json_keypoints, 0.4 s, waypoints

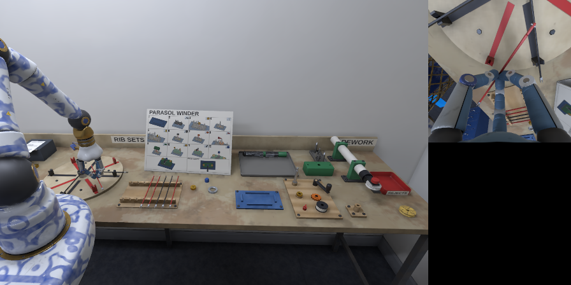R 434 44 86, -1 -1 -100, 62 -79 0, 0, tips 0 -10 146, 5 4 146, -6 4 145. Base. Camera -345 -481 681, 87 4 -49, 4 -100 -1
{"arm": {"points": [435.3, 45.7, 205.5, 428.3, 52.3, 85.5, 440.6, 36.6, 85.5], "thumb": [0.0, -10.3, 146.2], "index": [5.1, 3.6, 145.6], "middle": [-5.5, 3.7, 145.3]}, "base": [0.0, 0.0, 0.000]}

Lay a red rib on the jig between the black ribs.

{"arm": {"points": [446.5, 87.3, 180.6, 435.5, 96.5, 60.7, 454.6, 77.6, 60.5], "thumb": [0.0, 5.6, 137.1], "index": [-12.3, -7.0, 131.5], "middle": [12.9, -7.1, 132.5]}, "base": [-0.1, 0.2, 0.000]}
